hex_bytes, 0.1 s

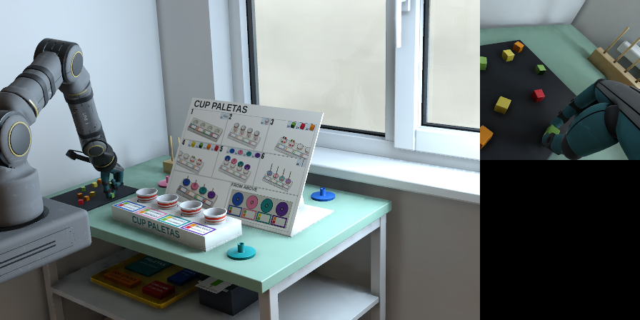R -392 619 1801, -18 98 10, 47 0 88, 2, tips 13 29 104, 13 50 105, 6 37 59. Base. Camera 640, -2 29 96, 100 6 0

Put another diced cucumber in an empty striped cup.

7EC7F874D7FB7FD81CFFF800800800800800800800800800800800800
